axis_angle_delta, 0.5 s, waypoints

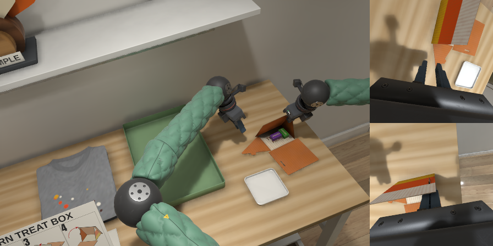R 804 -134 879, 37 6 -93, 8 -100 -4, 1. L 844 60 889, -19 -31 -93, -97 -9 23, 22. Base. Camera 114 452 1847, 65 -16 -74, -36 -93 -11

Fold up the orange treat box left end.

right position: 0.0 -0.3 -0.1; rotation: 1.00 0.07 0.02 2.2; gripper: 0.0
left position: -4.2 3.9 -4.2; rotation: 0.40 -0.91 -0.11 13.7
base: 0.0 0.0 0.0
